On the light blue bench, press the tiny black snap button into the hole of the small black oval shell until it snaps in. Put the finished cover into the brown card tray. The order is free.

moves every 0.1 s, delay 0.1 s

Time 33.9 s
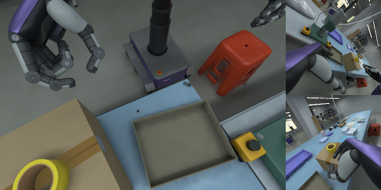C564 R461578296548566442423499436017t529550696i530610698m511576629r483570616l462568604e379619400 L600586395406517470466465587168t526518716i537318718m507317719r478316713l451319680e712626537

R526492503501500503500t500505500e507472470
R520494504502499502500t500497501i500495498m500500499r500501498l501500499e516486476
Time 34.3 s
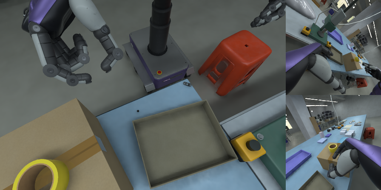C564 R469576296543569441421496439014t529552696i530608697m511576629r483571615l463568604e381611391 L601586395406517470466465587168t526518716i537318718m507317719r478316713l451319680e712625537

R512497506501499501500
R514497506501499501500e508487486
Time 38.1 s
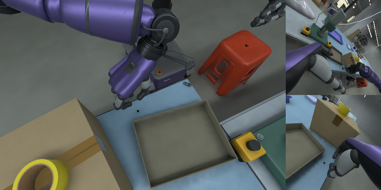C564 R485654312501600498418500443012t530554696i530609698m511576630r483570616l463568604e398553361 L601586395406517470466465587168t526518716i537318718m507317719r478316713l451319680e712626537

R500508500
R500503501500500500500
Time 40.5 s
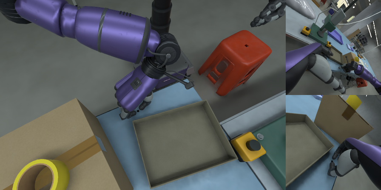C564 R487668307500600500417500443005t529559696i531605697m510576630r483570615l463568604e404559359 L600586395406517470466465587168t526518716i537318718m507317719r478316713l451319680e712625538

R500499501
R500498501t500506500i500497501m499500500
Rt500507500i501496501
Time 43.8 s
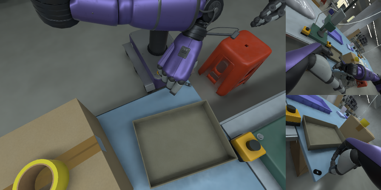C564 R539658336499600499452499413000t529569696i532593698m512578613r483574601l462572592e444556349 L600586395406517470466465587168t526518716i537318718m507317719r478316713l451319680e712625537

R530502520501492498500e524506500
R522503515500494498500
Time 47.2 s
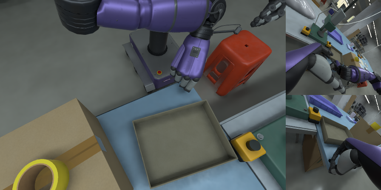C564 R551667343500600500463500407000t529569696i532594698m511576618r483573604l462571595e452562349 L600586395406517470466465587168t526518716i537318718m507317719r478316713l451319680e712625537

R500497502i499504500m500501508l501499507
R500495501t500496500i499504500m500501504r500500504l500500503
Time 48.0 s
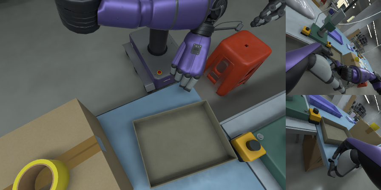C564 R552665345500600500463500407008t529558696i531606698m510576630r483571615l462568604e452561349 L600586395406517470466465587168t526518716i537318718m507317719r478316713l451319680e712625537

R500499503
R500499502m499500500
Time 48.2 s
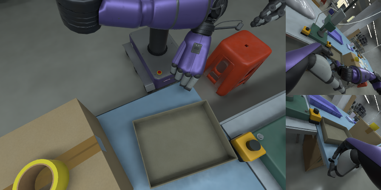C564 R552665346500600500463500407008t529557696i531606698m510576630r483570616l462568604e453561349 L600586395406517470466465587168t526518716i537318718m507317719r478316713l451319680e712625537

hold
Ri501500500
hold
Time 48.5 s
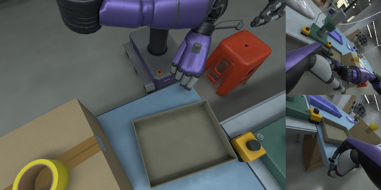C564 R552665346500600500463500407008t529557696i532606698m509576630r483570616l462568604e453561349 L601586395406517470466465587168t526518716i537318718m507317719r478316713l451319680e712625537

Rm499500500
R499499502
R498499504
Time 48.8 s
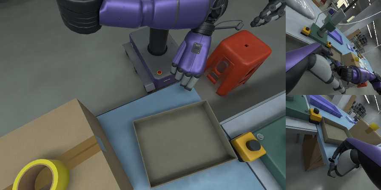C564 R552665346500600500463500407008t529557696i532606698m509576630r483570616l462568604e453561349 L600586395406517470466465587168t526518716i537318718m507317719r478316713l451319680e712625537

R497500506i501500500
R497502506
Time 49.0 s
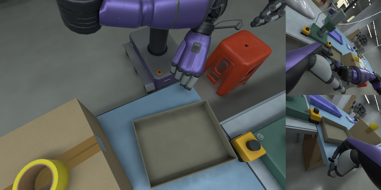C564 R552665347500600500463500407008t529557696i533606698m509576630r483570616l462568604e453561349 L600586395406517470466465587168t526518716i537318718m507317719r478316713l451319680e712625537

R497504505
R498505504
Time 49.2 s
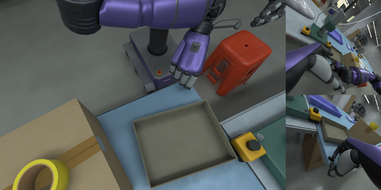C564 R551666348500600500463500407008t529557696i533606698m509576630r483570616l462568604e453562350 L600586395406517470466465587168t526518716i537318718m507317719r478316713l451319680e712625537

R499505503
R500504502
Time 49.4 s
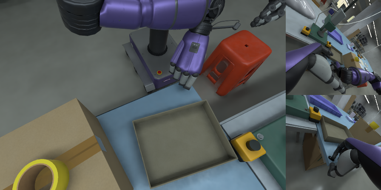C564 R551667348500600500463500407008t529557696i533606698m509576630r483570616l462568604e453563350 L600586395406517470466465587168t526518716i537318718m507317719r478316713l451319680e712625537

R500504501i499500500m501500500
R499504501
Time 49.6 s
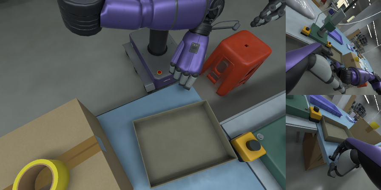C564 R551667348500600500462500407007t529557696i533605697m509576630r483570616l462568604e453563350 L600586395406517470466465587168t526518716i537318718m507317719r478316713l451319680e712625537

R499504501i498501501
R499504502i497502502
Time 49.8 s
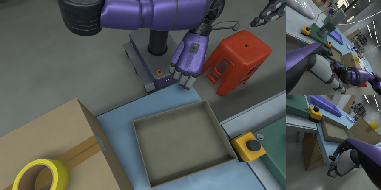C564 R551668348500600499462500407007t529557696i533605696m510576630r483570616l462568604e453563350 L600586395406517470466465587168t526518716i537318718m507317719r478316713l451319680e712625537

Ri497503502
Ri497503502
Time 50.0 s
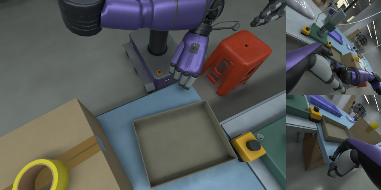C564 R551668348500600499463499407007t529558696i531604696m510576630r483570616l462568604e453564350 L600586395406517470466465587168t526518716i537318718m507317719r478316713l451319680e712625537

Ri497504503
Ri498504503m499500500
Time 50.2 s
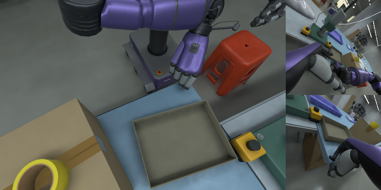C564 R551668348500600499463499407007t529558696i531604696m510576630r483570616l462568604e453564350 L600586395406517470466465587168t526518716i537318718m507317719r478316713l451319680e712625537

hold
Ri498505504m498500500
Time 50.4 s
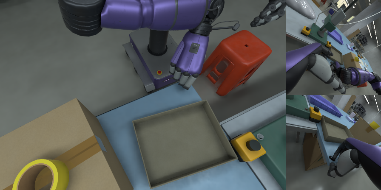C564 R551668348500600499463499407007t529558696i531605697m510576630r483570616l462568604e453564350 L600586395406517470466465587168t526518716i537318718m507317719r478316713l451319680e712625537

Ri499505504
R499501501m497500500
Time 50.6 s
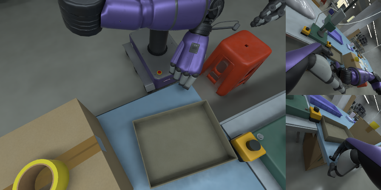C564 R551668348500600499463499407007t529558696i531605697m509576630r483570616l462568604e453564350 L600586395406517470466465587168t526518716i537318718m507317719r478316713l451319680e712625537

R499497501i499506504
R499494501500500499500m497500500e500497500
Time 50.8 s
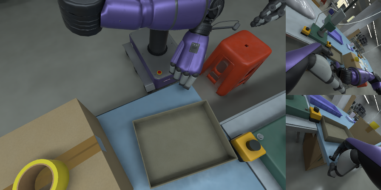C564 R551667348500600499463499407008t529558696i532607699m508576630r483570616l462568604e453563350 L601586395406517470466465587168t526518716i537318718m507317719r478316713l451319680e712625537

R499493501500500498500i499504502m497500501
R499491500498500495500i501500499
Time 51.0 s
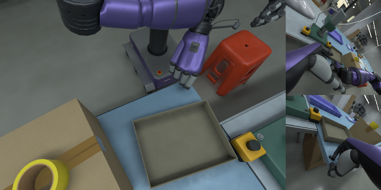C564 R551665348502600499463500407010t529558696i532611701m507575629r483570616l462568604e452562350 L600586395406517470466465587168t526518716i537318718m507317719r478316713l451319680e712625538

R499490499497500491500i504497497m498501501
R498491497496500487500t500496500i504500497m498501500
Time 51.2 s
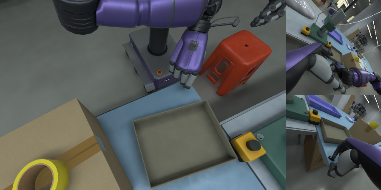C564 R552663348508600496463499407009t529557696i534610700m505575630r483570616l462568604e448562350 L601586395406517470466465587168t526518716i537318718m507317719r478316713l451319680e712625538

R498494495495500485500i503501498
R498497494494500484500
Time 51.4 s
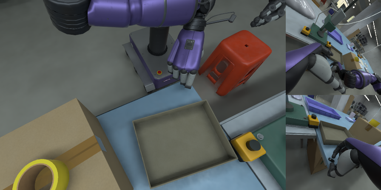C564 R552662346519598492463500407013t529555696i537610698m504576630r483570616l462568604e440563350 L600586395406517470466465587168t526518716i537318718m507317719r478316713l451319680e712625538

R499500495494500483500e466511504
R498503497494500483500
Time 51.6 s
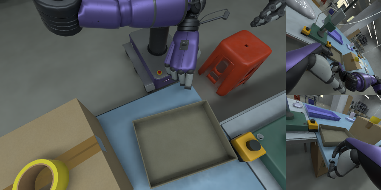C564 R553662344530594487463499407014t529554696i537611698m504576630r483570616l462568604e433565351 L601586395406517470466465587168t526518716i537318718m507317719r478316713l451319680e712625538

R497505499494501483500i499500500
R497508500495501485500
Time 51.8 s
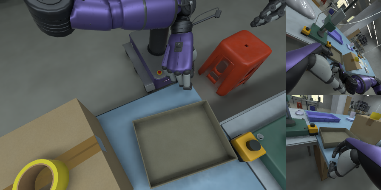C564 R553662344541590483463499407014t529553696i537611698m504576630r483570616l462568604e427568353 L601586395406517470466465587168t526518716i537318718m507317719r478316713l451319680e712625538

R498510500496500487500e475526510
R498510500497500491500e480527510
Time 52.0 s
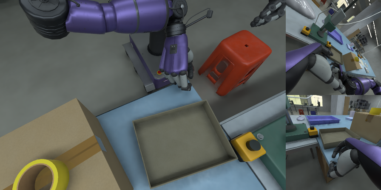C564 R553664343547586480463499407014t529553696i536611698m504576630r483570616l462568604e424571354 L600586395406517470466465587168t526518716i537318718m507317719r478316713l451319680e712625537

R498511501498501495500e488523507
R499509501499501497500i499500500e495517505
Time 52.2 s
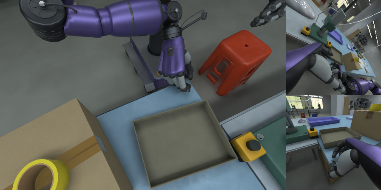C564 R553666343552583479463500407014t529553696i536611698m504576630r483570616l462568604e419576356 L600586395406517470466465587168t526518716i537318718m507317719r478316713l451319680e712625537

R500506501
R499503501
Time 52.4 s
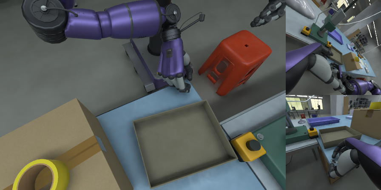C564 R553668343553582479463500407014t529553696i536611698m504576630r483570616l462568604e418580358 L601586395406517470466465587168t526518716i537318718m507317719r478316713l451319680e712625537

R499500501500500500500
hold
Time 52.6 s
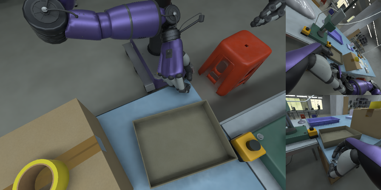C564 R553668343553582478463500407014t529554696i536611698m504576630r483570616l462568604e417581358 L600586395406517470466465587168t526518716i537318718m507317719r478316713l451319680e712625537

hold
R500500501
Rt500504500i498497500m501500500
Rt500505500i498496500
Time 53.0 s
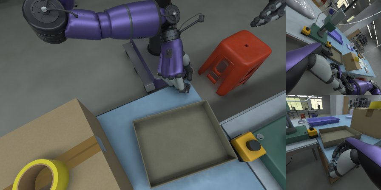C564 R553668343553582479463500407014t529554695i536611698m504576630r483570616l462568604e417581358 L600586395406517470466465587168t526518716i537318718m507317719r478316713l451319680e712625538

Ri499495500
Ri500495499m500501501
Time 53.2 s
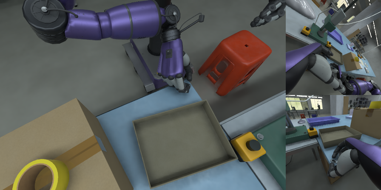C564 R553668343553582479463500407010t530556695i534610699m505575629r483570616l462568604e417581358 L600586395406517470466465587168t526518716i537318718m507317719r478316713l451319680e712625538

Rt499502500i500494499
Ri500494499
Rt499502500
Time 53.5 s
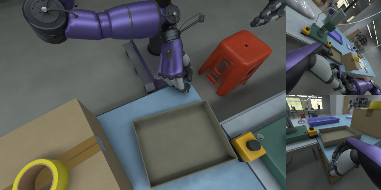C564 R553668343553582479463500407006t530559695i535607699m505575629r483570616l462568604e417581358 L600586395406517470466465587168t526518716i537318718m507317719r478316713l451319680e712625538

Rt499502500i500495499
Rt499503500i500495499
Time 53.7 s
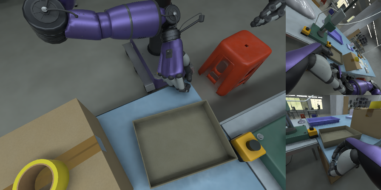C564 R553668343553582479463500407004t530560695i535606698m505575629r483570616l462568604e417581358 L600586395406517470466465587168t526518716i537318718m507317719r478316713l451319680e712625537

hold
Rt500503500i501495500
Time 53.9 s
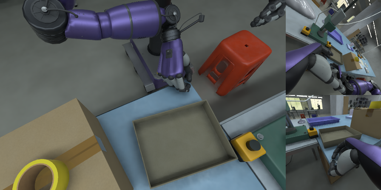C564 R553668343553582479463500407002t530561695i535604698m505575629r483570616l462568604e417580358 L600586395406517470466465587168t526518716i537318718m507317719r478316713l451319680e712625537

Rt500503500
Ri501495500
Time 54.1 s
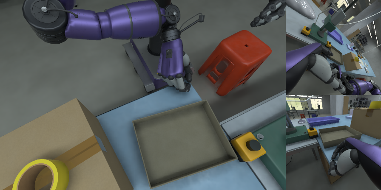C564 R553668343553582479463500407000t530563695i536601698m505576629r483570616l462568604e417581358 L600586395406517470466465587168t526518716i537318718m507317719r478316713l451319680e712625537

Rt499498500i499499499
Rt500500499i499498498m501500499r500500499l501500499
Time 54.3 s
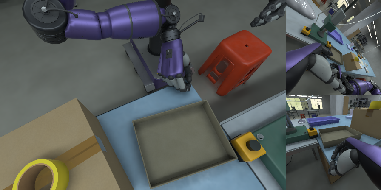C564 R553668343553582479463500407000t530563696i536600699m505576630r483570616l462568604e417580358 L600586395406517470466465587168t526518716i537318718m507317719r478316713l451319680e712625537

Rt500502499i498496498m502500495r500500495l501501495
Ri498497499m502499494
